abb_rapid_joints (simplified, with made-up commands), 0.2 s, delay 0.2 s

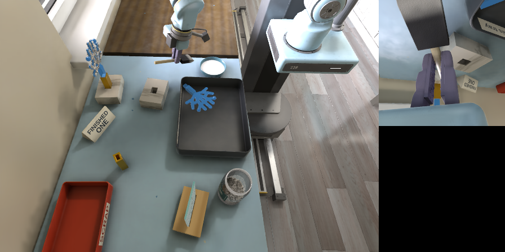R joints 90 44 33 93 -46 46 3, 285 -548 106, 11 -19 -98, 84 54 -1, 9. Torso joints 485. Base. Camera 865 -498 614, -51 0 -86, -2 100 1
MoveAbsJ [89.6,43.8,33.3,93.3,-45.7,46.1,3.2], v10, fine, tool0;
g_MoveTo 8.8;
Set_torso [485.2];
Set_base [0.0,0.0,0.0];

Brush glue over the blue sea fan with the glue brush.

MoveAbsJ [97.5,49.9,43.8,87.5,-50.8,59.0,-37.4], v300, fine, tool0;
g_MoveTo 0.0;
